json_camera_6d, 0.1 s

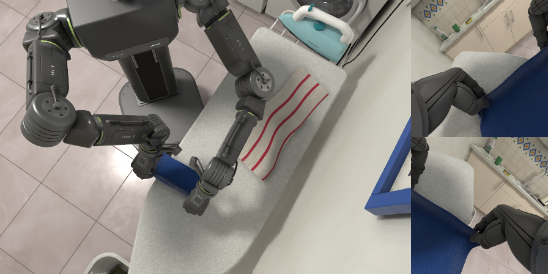R -177 118 1097, 7 32 94, -58 78 -23, 1, tips 14 28 104, 18 42 105, 4 40 105, -11 39 102, -23 40 92. L -45 206 1072, -8 23 97, 58 -78 23, 2, tips 13 -23 104, 17 -37 104, 5 -39 101, -11 -39 102, -24 -40 91. Camera 2003, -1 -26 -96
{"right": {"position": [-0.177, 0.118, 1.097], "rotation": [0.814, 0.530, -0.238, -0.577, 0.785, -0.226], "gripper": 0.001, "thumb": [0.014, 0.028, 0.104], "index": [0.018, 0.042, 0.105], "middle": [0.004, 0.040, 0.105], "ring": [-0.011, 0.039, 0.102], "little": [-0.023, 0.040, 0.092]}, "left": {"position": [-0.045, 0.206, 1.072], "rotation": [-0.814, -0.577, 0.070, 0.576, -0.785, 0.229], "gripper": 0.002, "thumb": [0.013, -0.023, 0.104], "index": [0.017, -0.037, 0.104], "middle": [0.005, -0.039, 0.101], "ring": [-0.011, -0.039, 0.102], "little": [-0.024, -0.040, 0.091]}}

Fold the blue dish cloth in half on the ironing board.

{"right": {"position": [-0.180, 0.125, 1.099], "rotation": [0.813, 0.530, -0.240, -0.578, 0.783, -0.230], "gripper": 0.000, "thumb": [0.020, 0.072, 0.075], "index": [0.013, 0.014, 0.088], "middle": [0.004, 0.027, 0.097], "ring": [-0.011, 0.038, 0.102], "little": [-0.023, 0.041, 0.092]}, "left": {"position": [-0.048, 0.212, 1.074], "rotation": [-0.815, -0.575, 0.073, 0.574, -0.785, 0.233], "gripper": 0.000, "thumb": [0.019, -0.066, 0.079], "index": [0.014, -0.015, 0.088], "middle": [0.004, -0.034, 0.099], "ring": [-0.011, -0.038, 0.102], "little": [-0.023, -0.040, 0.091]}}
